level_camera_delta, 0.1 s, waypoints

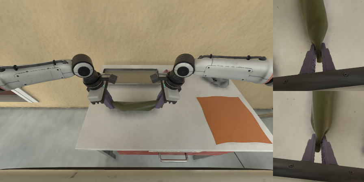R 111 475 283, -18 98 1, 1 -1 100, 15. L -130 475 280, 18 98 1, 0 1 -100, 15. Base. Head 0 52. Camera 1331, 0 79 62, 100 0 0

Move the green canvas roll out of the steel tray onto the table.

R501508489502500500494 L500507490502500500494 B501500500 E500501
